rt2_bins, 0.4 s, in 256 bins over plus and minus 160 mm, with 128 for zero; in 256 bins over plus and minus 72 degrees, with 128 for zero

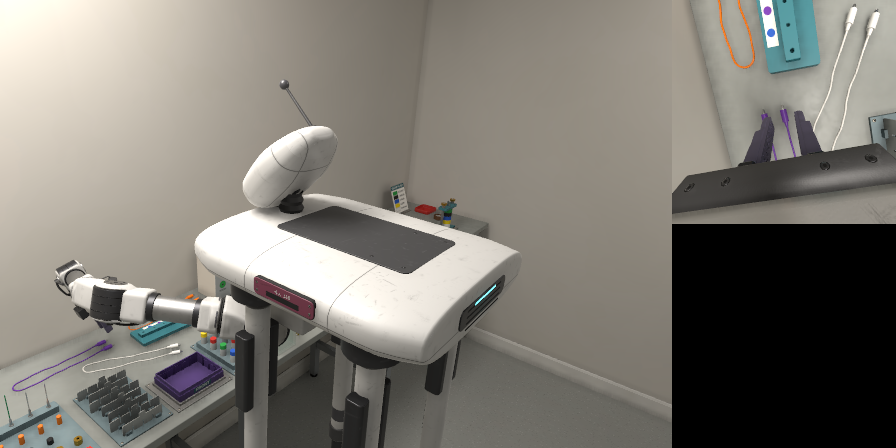R 866 98 90, -1 -34 -94, -100 -2 1, 29. Base. Camera -480 703 966, 56 -75 -35, -78 -62 6

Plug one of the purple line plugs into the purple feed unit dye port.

0 129 129 115 118 128 129 188 128 128 128
